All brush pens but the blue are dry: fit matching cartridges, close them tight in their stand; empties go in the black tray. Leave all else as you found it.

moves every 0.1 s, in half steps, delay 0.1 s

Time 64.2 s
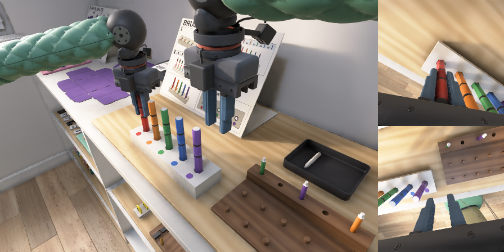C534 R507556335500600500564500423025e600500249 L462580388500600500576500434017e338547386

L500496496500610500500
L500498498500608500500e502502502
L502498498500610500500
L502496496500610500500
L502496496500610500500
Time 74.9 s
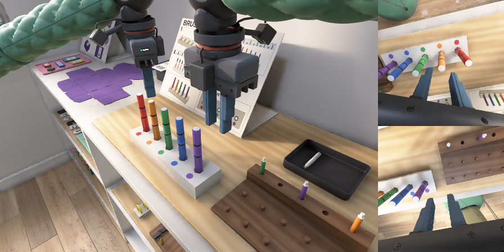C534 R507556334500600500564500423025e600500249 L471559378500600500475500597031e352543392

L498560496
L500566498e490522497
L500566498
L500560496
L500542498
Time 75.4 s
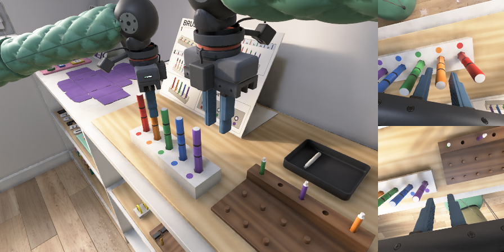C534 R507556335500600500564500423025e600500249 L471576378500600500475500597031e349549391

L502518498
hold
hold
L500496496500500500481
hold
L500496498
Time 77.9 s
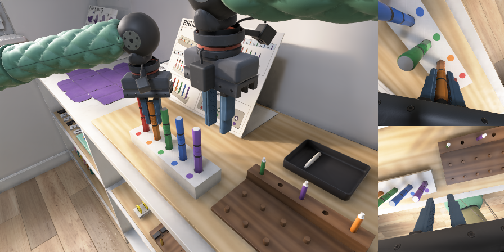C534 R507556334500600500564500423025e600500249 L471580378500600500400500491017e348549391

L500496498500392502500
L500496498502392500500
L500496498502392500500
L500496498500390500500e502494502
L500496498500388500500
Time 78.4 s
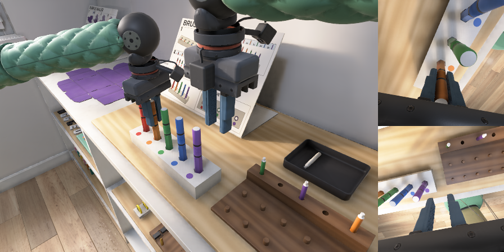C534 R507556335500600500564500423025e600500249 L471580378500600500467500406017e347547390

L500496496502394500500
L500498498502390500500e504500502
L500496498500388500500
L500496498500390500500
L500496498500392500500e506496501
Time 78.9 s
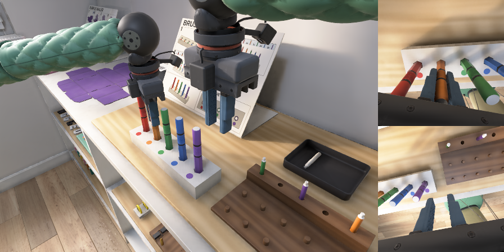C534 R507556334500600500564500423025e600500249 L471580378500600500557500418017e347546390

L500496498500392500500
L500496498500392500500
L500496498500392500500e508494501
L500496498502390502500
L500496498502392502500
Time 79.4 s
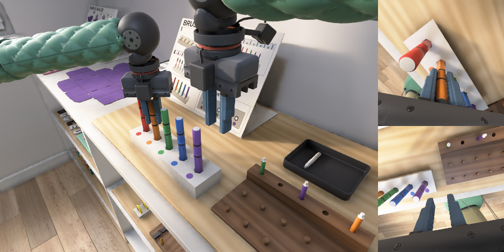C534 R507556334500600500564500423025e600500249 L471580378500600500598500518017e347544390

L500496498502388500500e506496501
L500496498500392500500
L500496498500400500515
L500496498502438500509
hold
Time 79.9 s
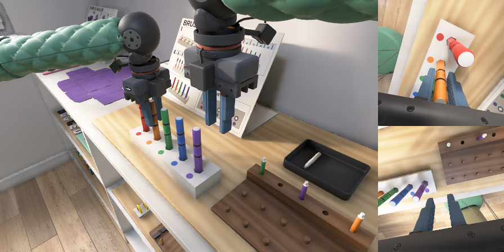C534 R507556335500600500564500423025e600500249 L471580378500600500556500583032e347543390

hold
L500498496500500500500
hold
L502498496500508500500
L502496496500546500500e508500503
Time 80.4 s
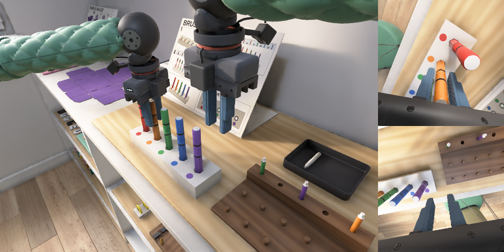C534 R507556334500600500564500423025e600500249 L471580378500600500557500582026e347543390

L500496498500588500500
L500496498500606500500
L500498498500612500500e506504501
L500496498502608500500
L500494496502610500500
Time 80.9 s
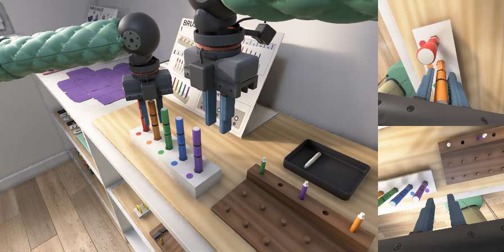C534 R507557335500600500564500423025e600501249 L470580378500600500600500501026e346543390

L502496496500610502500
L502498498500608502500e509508505
L500498498500610500500
L500496496500608500500
L500498496500610500500e508510503
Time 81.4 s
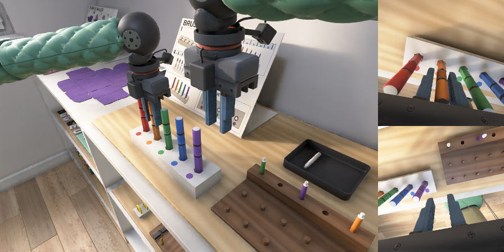C534 R507556334500600500564500423025e600500249 L471580378500600500542500409026e347546390

L502496498500610500500
L500496498500608500500e504504502
L500498498502610500500
L500496498502608500500
L502496496500608502500e511504505
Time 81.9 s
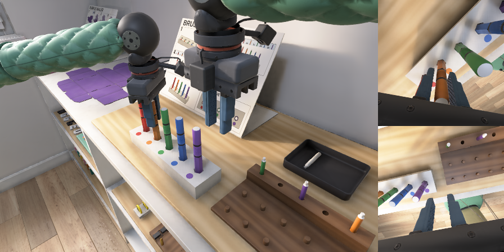C534 R507556335500600500564500423025e600500249 L471580378500600500442500418026e347547390

L500496496500610502500
L500496498500608500500
L500498498500610500500
L502496498500610500500e508506503
L502498496500608500500
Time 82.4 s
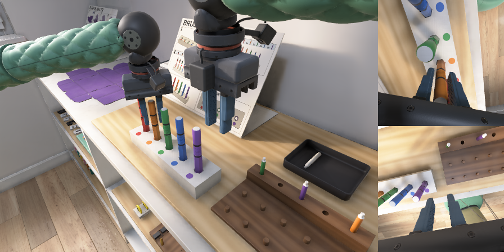C534 R507556335500600500564500423025e600500249 L471580378500600500400500499026e348548391

L500496496502608500500
L500498498500608500500e502506502
L500496498500600500500
L500496498500562500500
L500496496500522500500
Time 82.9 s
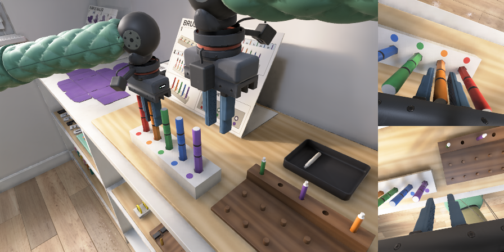C534 R507556334500600500564500423025e600500249 L470580378500600500436500577026e348549391

hold
L502496498500500500487
hold
hold
hold
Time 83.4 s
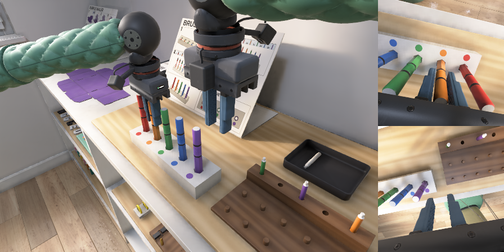C534 R507556334500600500564500423025e600500249 L471580378500600500438500578017e348549391

L500498496502492500500
L500498496502452500500
L500496498500412500494
L500496498500394500500e504498502
L500498498500392500500
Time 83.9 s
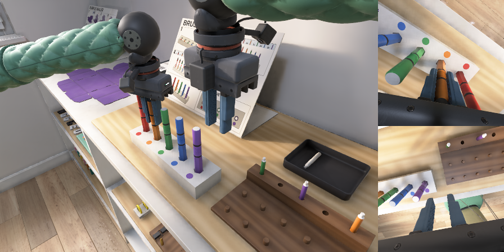C534 R507556335500600500564500423025e600500249 L471580378500600500403500523017e348549391

L500496498500390500500e500492500
L500496498502390500500
L500496498502390500500
L500496498500390500500
L500498498500392500500e504496502
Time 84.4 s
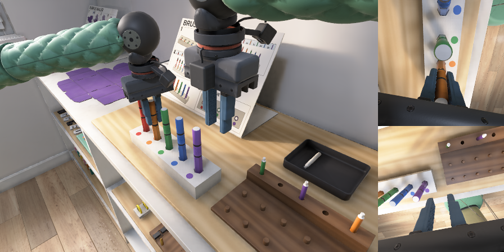C534 R507556335500600500564500423025e600500249 L471580378500600500424500435017e347548390

L500498498500392500500
L500496496502390500500
L500496496502392502500e508496503
L502496498500392500500
L500498498500392500500
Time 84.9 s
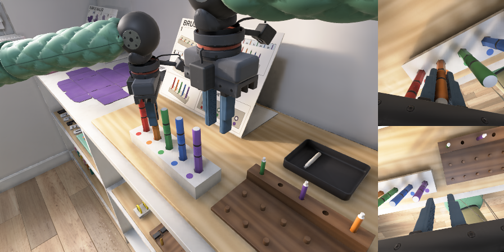C534 R507556335500600500564500423025e600499249 L471580378500600500518500402017e347545390

L500498498500390500500e506498501
L500496498500390500500
L500496498500392500500
L500496498502392500500e506496501
L500496498502390500500
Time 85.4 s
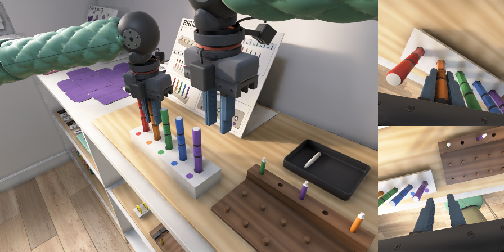C534 R507556335500600500564500423025e600500249 L471580378500600500594500466017e347544390

L500496498500390500500e506496501
L500498498500390500500
L500498498502392500500e506496501
L500496498502390500500
L500496498500398500515e504492500
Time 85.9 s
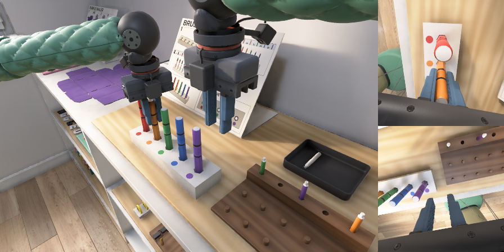C534 R507556334500600500564500423025e600500249 L471580378500600500576500565017e347543390

L500498498500438500509
L500496498502480500500
hold
hold
hold
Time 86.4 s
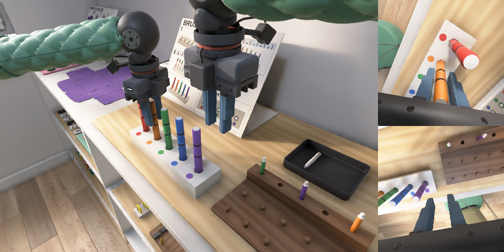C534 R507556335500600500564500423025e600500249 L470580378500600500555500584026e346541390

L502498496500548500500
L502498496500594502500
L500498498500606502500
L500496498500606500500e506508503
L500496498500612500500
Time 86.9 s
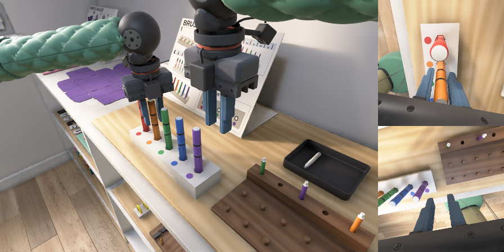C534 R507556335500600500564500423025e600500249 L471580378500600500599500512026e347543390

L500496496500610500500
L500498496500608500500e504506502
L502496498500608500500
L502496498500610500500
L500498496500608500500
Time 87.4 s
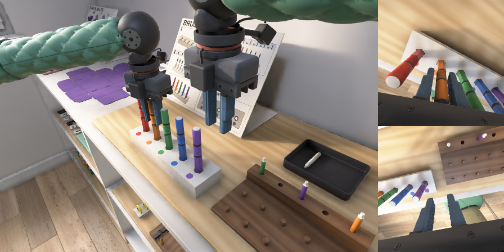C534 R507556334500600500564500423025e600500249 L471580378500600500568500426026e347545390

L500496496500608500500e508508503
L500496498502612502500
L500496498502610500500e504504502
L500498496500610500500
L500496498500608500500
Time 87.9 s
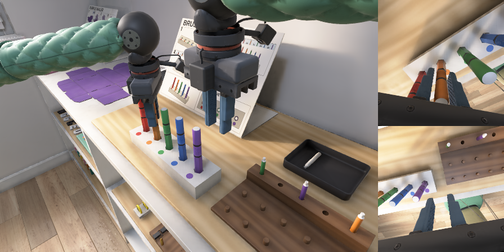C534 R507556334500600500564500423025e600501249 L470580378500600500470500405026e347546390

L502496498500608500500e506506503
L500498496500610502500
L500496496502610502500
L500498498500610500500e508510503
Re501510508 L502496498500610500500
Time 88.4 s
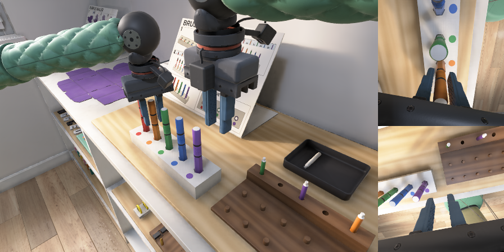C534 R507556334500600500564500423025e600500249 L470580378500600500402500478026e348548391

L500498498500608500500e502506502
L500498496500610500500
L502492498500608500500
L502498496500600500500e504510504
L500498498500562500500
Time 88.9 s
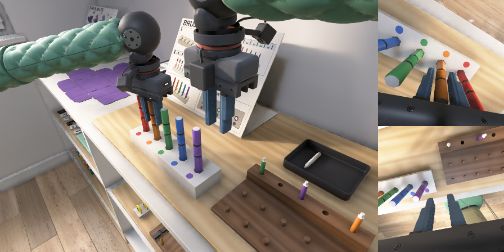C534 R507556335500600500564500423025e600500249 L471580378500600500434500575026e348549391

L498498498500522500500
hold
L502496496502500500487
L502496496
hold
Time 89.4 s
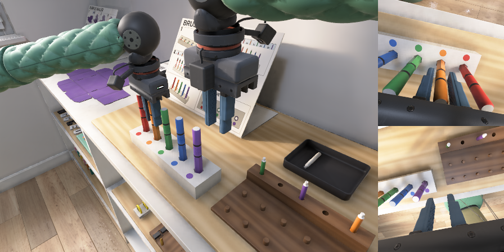C534 R507556334500600500564500423025e600500249 L471580378500600501438499578017e348549391

hold
L500496498500492500500
L500496498500452500494
Re499508506 L500496498500412500500e502496500
L500496498500394500500
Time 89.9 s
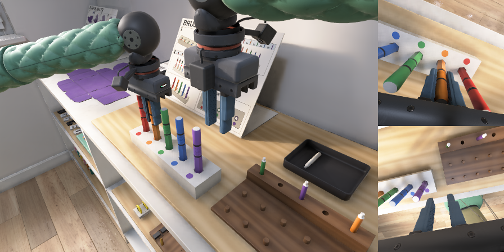C534 R507556335500600500564500423025e600500249 L471580378500600500414500552017e348549391

L500496498500392500500
Re499508506 L500496498500390500500e504496502
L500496498502390500500
L500496498502392500500
L500496498500390500500e506498501
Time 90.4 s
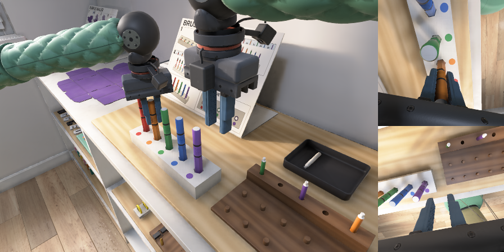C534 R507556334500600500564500423025e600500249 L471580378500600500417500444017e348548390

L500496498500390500500
L500496498500388500500
L500496498500392502500e504492502
L500496498500392502500
L502496496502390500500
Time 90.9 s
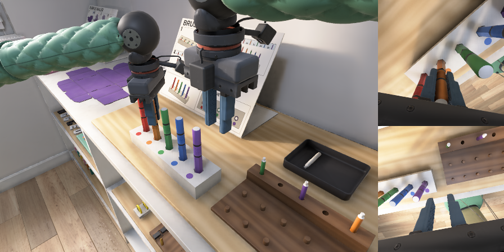C534 R507556334500600500564500423025e600501249 L471580378500600499497499400017e347546390

L500496498502390500500
L500496498500392500500e504494502
L500496498500392500500
L500496498502390500500
L500496498502390500500
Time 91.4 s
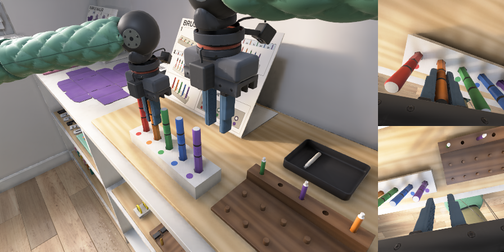C534 R507556334500600500564500423025e600500249 L471580378500600500585500447017e347544390

L500496498500390500500e506496501
L500496498500392500500
L500496498502392500500e506494501
L500496498502392500500
L500496498500392500500
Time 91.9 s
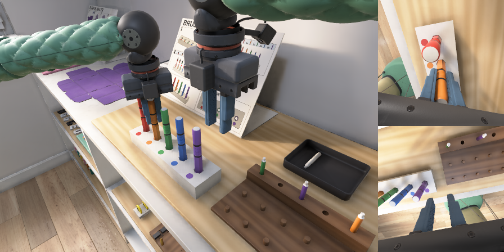C534 R507556334500600500564500423025e600500249 L471580378500600500588500548017e347543390

L500496498500400500515e506496501
L500496498502436502509
hold
hold
L502496496500508500500
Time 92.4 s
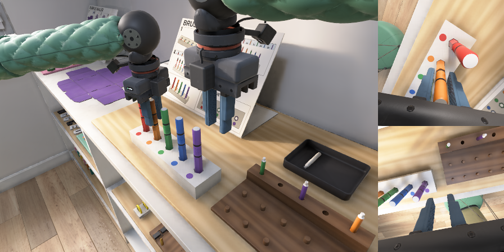C534 R507556335500600500564500423025e600500249 L470580378500600500555500584026e347542390

L502498496500546500500
L500498498500588500500
L500498498500606500500e502504502
L500496496500610500500
L500496496500610500500
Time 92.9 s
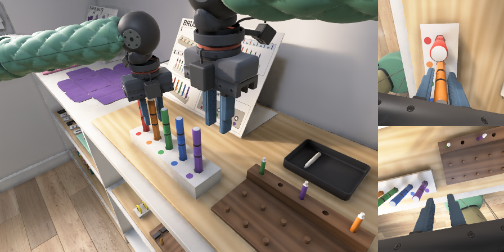C534 R507556334500600500564500423025e600500249 L471580378500600500599500513026e347543390

L500498496500610500500
L500496498500612500500e508510503
L502496498500608502500
L502496498500610500500e510506503
L500498496500608500500
